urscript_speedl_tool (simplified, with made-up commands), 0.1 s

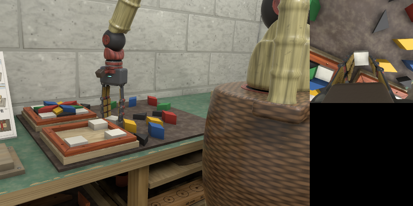R -145 283 958, 0 100 -1, 91 0 -40, 48. Base. Camera 1186, 1 23 97, 100 -5 0

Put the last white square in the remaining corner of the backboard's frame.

speedl(in_tool([0.002, 0.004, -0.063, 0.00, 0.00, 0.00]), a=5)
rq_move(179)
set_base([0.000, 0.000, 0.00])
